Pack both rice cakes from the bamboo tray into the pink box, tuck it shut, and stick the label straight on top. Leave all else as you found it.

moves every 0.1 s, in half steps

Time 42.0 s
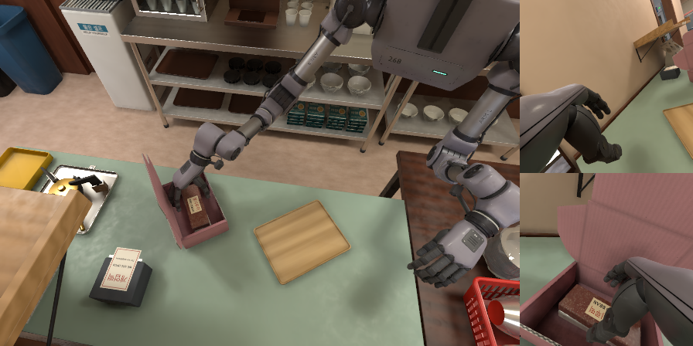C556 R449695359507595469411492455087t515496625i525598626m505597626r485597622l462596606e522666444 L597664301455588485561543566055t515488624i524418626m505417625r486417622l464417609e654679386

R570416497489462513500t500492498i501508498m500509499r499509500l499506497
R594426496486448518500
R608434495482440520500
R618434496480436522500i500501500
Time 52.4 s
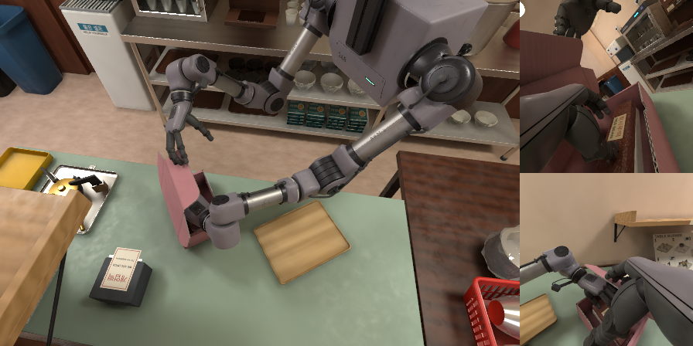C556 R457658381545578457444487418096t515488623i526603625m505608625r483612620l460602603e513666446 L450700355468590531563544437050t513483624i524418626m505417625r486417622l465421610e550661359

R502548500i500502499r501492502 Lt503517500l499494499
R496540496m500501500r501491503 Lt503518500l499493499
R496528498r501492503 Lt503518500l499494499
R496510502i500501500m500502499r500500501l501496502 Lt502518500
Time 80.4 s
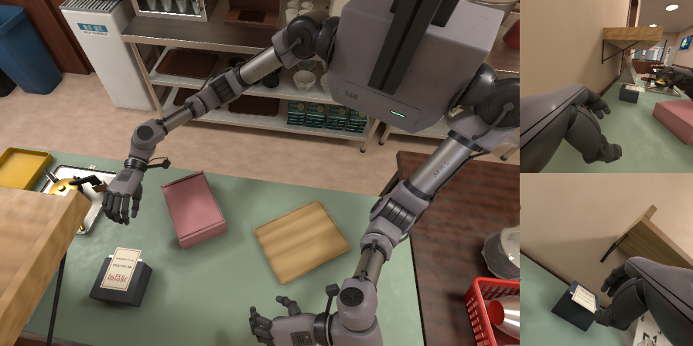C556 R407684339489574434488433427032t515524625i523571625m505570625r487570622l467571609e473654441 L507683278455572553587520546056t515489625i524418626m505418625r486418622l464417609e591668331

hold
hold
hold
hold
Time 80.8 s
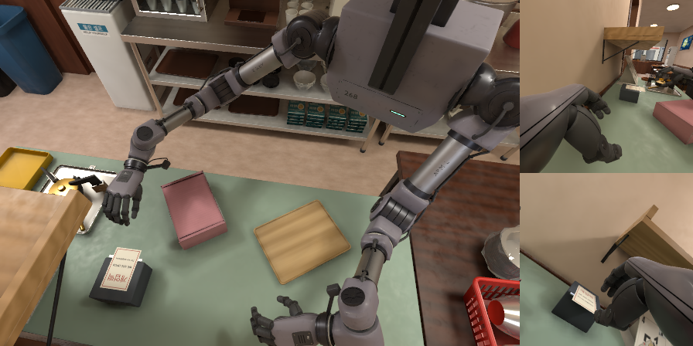C556 R408684338489574434488433427032t515524625i523571625m505570625r487570622l467571609e473654442 L508684278455572553586520547056t515489625i524418626m505418625r486418622l464417609e591668332

R499510494
R497522486
R495538472500498500500
R494550462500496500500
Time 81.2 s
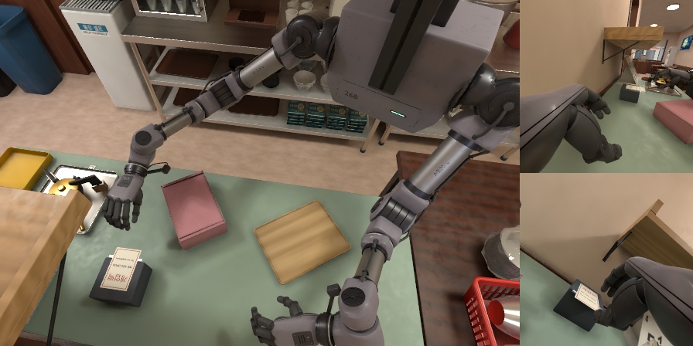C556 R407687336489574434488433427032t515524625i523571625m505570625r487570622l467571609e474656436 L508684278455572553586520547056t515489625i524418626m505418625r486418622l464417609e591668331

R493552456
R493544456500498500500
R493530456
R494516458
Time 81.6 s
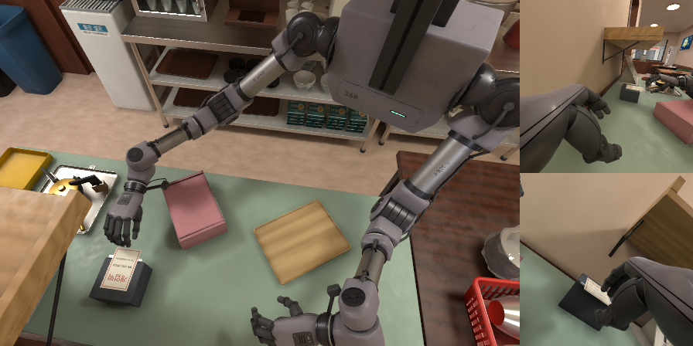C556 R406697326491574433490433427032t515524625i523571625m505570625r487570622l467571609e474657421 L508684278455572552586520547056t515489625i524418626m505418625r486418622l464417609e591668332

R494504464
R497502470
R498500482
R499500490t500504500i500498500m500498500r500498500l500498500
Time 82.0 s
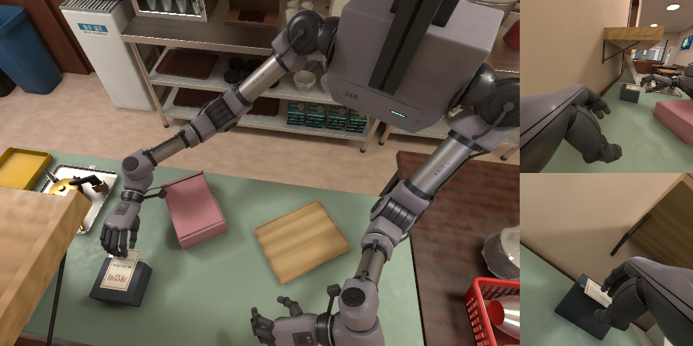C556 R405698320491574433490433427032t515524625i523571625m505570625r487570622l467571609e473655413 L508684278455572552586520547056t515489625i524418626m505418625r486418622l464417609e591668331

Rt500507500i500495500m500495500r500495500l501495500
R498500500m500495500r500495500
Rt500506500i499495500m500495500r500494500l501495500
Rt500506500i499495500m500495500r500494500l501495500
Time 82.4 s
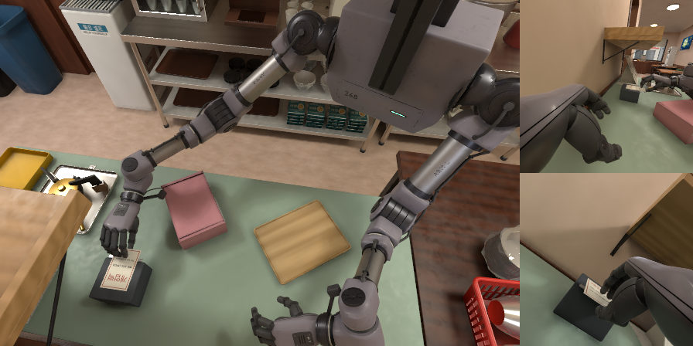C556 R405698319491574434490433426020t515531625i522566625m505565625r488565622l468566609e473655413 L508684278455572553586520547056t515489625i524418626m505418625r486418622l464417609e591668331

Rt500505500i499495500m500495500r501494500l501495500
Rt500506500i499494500m500495500r501494500l501495500
Rt500506500i499494500m500495500r501494500l501495500
Rt500506500i499494500m500494500r501494500l501495500
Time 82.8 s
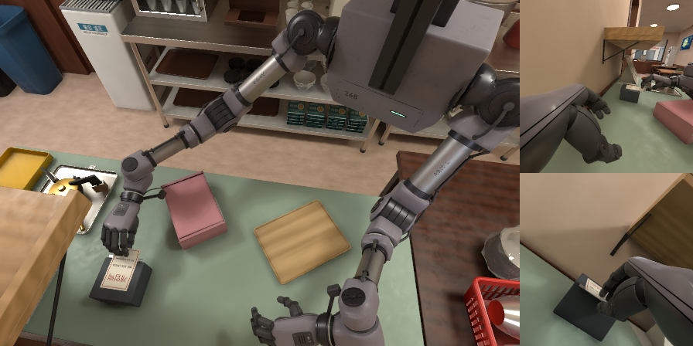C556 R405698319491574434490433426006t515537625i521559626m505559626r488557622l469560609e473655413 L508684278455572553586520547056t515489625i524418626m505418625r486418622l464417609e591668331

Rt500506500i499494500m500494500r501494500l501495500
Rt500508497i500497498m500498498l501495500
Rt501511496i500496498m500498498l501496500
Rr500498499
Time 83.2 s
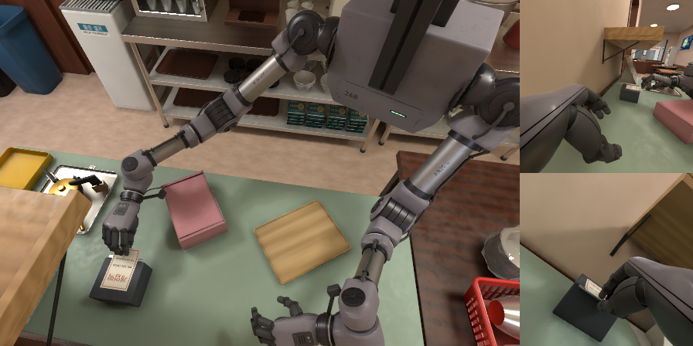C556 R405697319490574433490433427003t515538625i521556625m505557625r489553623l471554609e473655413 L508684278455572553586520547056t515489625i524418626m505418625r486418622l464417609e591668331

R500498500t501511497i500495499m500497499r500496498l501497500
R500492498i500494498m500496499
R500480496t501510497i499493498
R500470496t501510497
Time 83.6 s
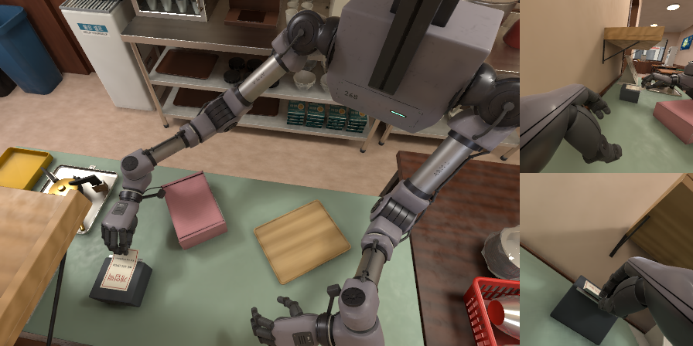C556 R405695319491574433490433427000t515542624i521555625m505555625r489553622l471551610e473655413 L508684278455572553586520547056t515489625i524418626m505418625r486418622l464417609e591668331

R500460498t501511497i499493498m500497499r500498499
R500452500
R502448504t501511496i499492497m500496498
R503444506t502512495i499491496m500495498
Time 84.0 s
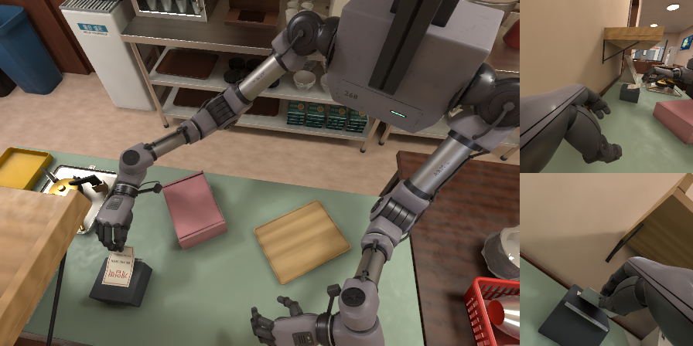C556 R405686319491574434490433426000t515544624i521555626m505556625r489551621l471551609e473656417 L508684278455572553586520547056t515489625i524418626m505418625r486418622l464417609e591668331

R504444518500500498500t502513495i499490496m500494498r500499500l500499500
R505452532504500498500t502515494i499490496
R508468539510504495500
R512490537515508492500t502517493i499489495m500494497r500499500
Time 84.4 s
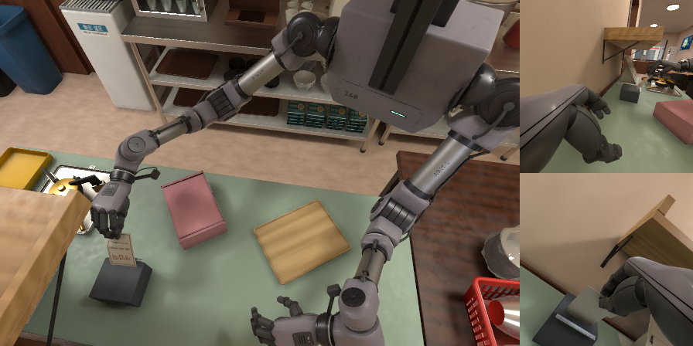C556 R406676325491577437488436424000t515544624i521554625m505555626r489550621l471550610e473656426 L508684278455572553586520547056t515489625i524418626m505418625r486418622l464417609e591668331

R515508533521514490500
R517516528525518489500t503519492i499488495m500493497r500499499
R519514528525524491500
R521508530525526493500
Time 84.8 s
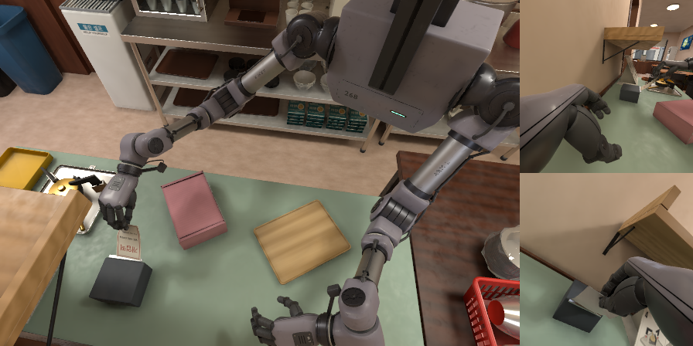C556 R409679331491586449476449418000t515544624i521554625m505555626r489549620l471550609e477659432 L508684278455572553586520547056t515489625i524418626m505418625r486418622l464417609e591668331

R526498534522530498500
R528490535518534502500
R530484537513536507500
R530478539507538511500
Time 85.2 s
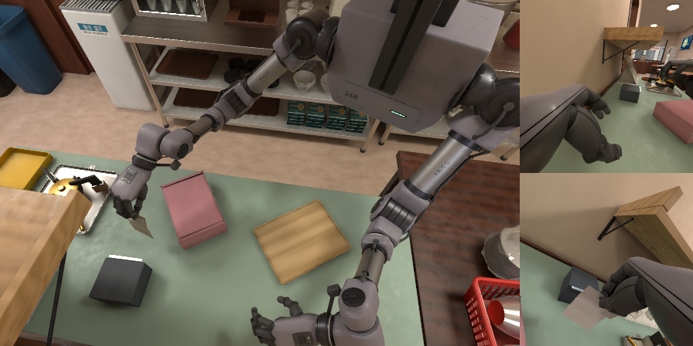C556 R414677340480592467455461420000t515544624i521554625m505555626r489549620l471550609e483664437 L508684278455572553586520547056t515489625i524418626m505418625r486418622l464417609e591668331

R533476543503538514500
R533476545497538514500
R531478547493540515500
R531482547488540517500
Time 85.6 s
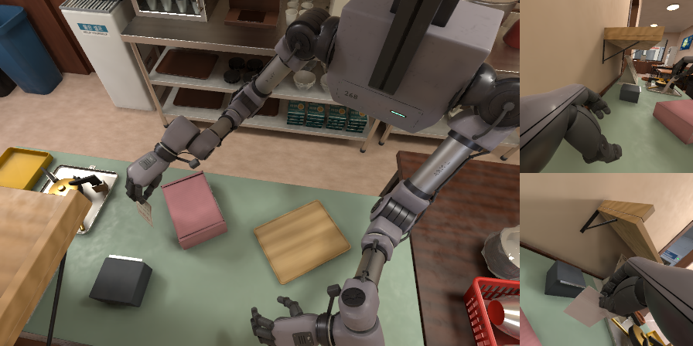C556 R420672349462589474438455436000t515544624i521554625m505555626r489549620l471550609e494670442 L508684278455572553586520547056t515489625i524418626m505418625r486418622l464417609e591668331

R531484545484538520500
R533488543482534522500
R536494536482530522500
R539498528480524522500
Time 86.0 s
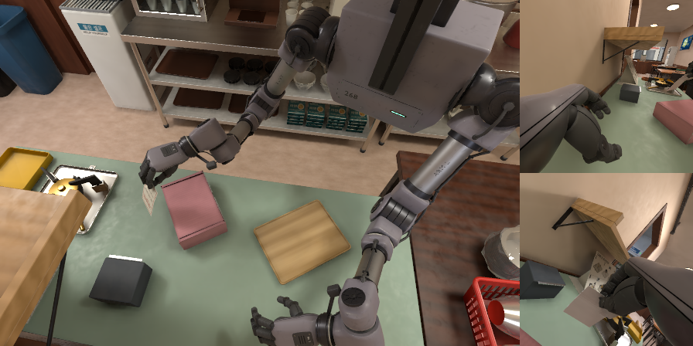C556 R427668359443578475433438459000t515544624i521554625m505555626r489549620l471550609e509675446 L508684278455572553586520547056t515489625i524418626m505418625r486418622l464417609e591668331

R546504517480518522500
R553510509484510522500
R562518498486504520500
R567524489488498517500
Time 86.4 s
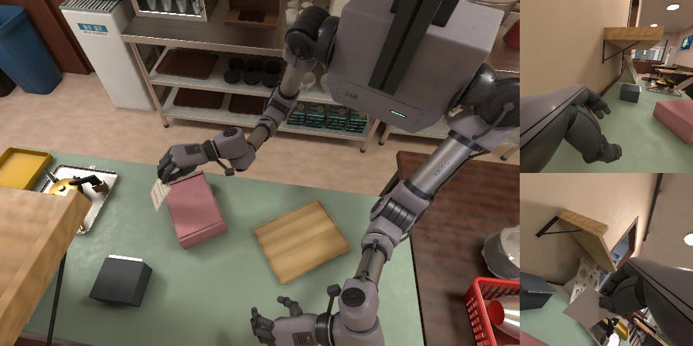C556 R437668361429565471441424474000t515544624i521554625m505555626r489549620l471550609e526678448 L508684278455572553586520547056t515489625i524418626m505418625r486418622l464417609e591668331

R563526483489494513500
R549524485493492509500
R529518491496494504500
R512510495
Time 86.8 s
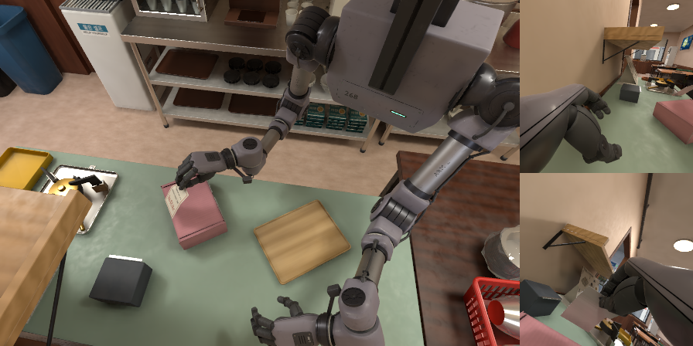C556 R448672358426558466448418476000t515544624i521554625m505555626r489549620l471550609e536678449 L508684278455572553586520547056t515489625i524418626m505418625r486418622l464417609e591668331

R502504498500498500500
hold
R500502500
Rt504518493i499487495m500492496
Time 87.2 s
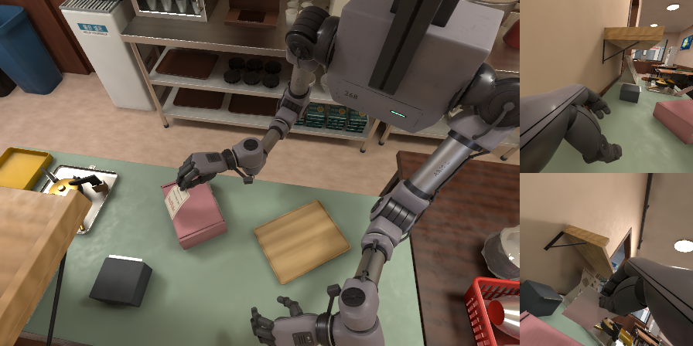C556 R448673358426557465448418476000t515544624i521554625m505555626r489549620l471550609e536678450 L508684278455572553586520547056t515489625i524418626m505418625r486418622l464417609e591668331

hold
hold
R498500500
R498500502
